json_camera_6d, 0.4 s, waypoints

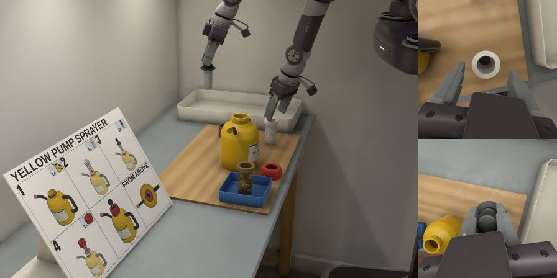R -7 -261 1625, -36 86 35, -5 -39 92, 29. L 225 -92 1654, -24 79 57, 67 -29 69, 70. Camera 694, 0 -92 -39
{"right": {"position": [-0.007, -0.261, 1.625], "rotation": [-0.933, -0.311, -0.180, -0.045, -0.395, 0.918], "gripper": 0.029}, "left": {"position": [0.225, -0.092, 1.654], "rotation": [-0.708, -0.542, 0.454, 0.666, -0.295, 0.686], "gripper": 0.070}}

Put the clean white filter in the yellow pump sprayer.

{"right": {"position": [-0.008, -0.261, 1.625], "rotation": [-0.933, -0.310, -0.180, -0.045, -0.395, 0.917], "gripper": 0.017}, "left": {"position": [0.216, -0.068, 1.669], "rotation": [-0.712, -0.537, 0.453, 0.662, -0.298, 0.688], "gripper": 0.063}}
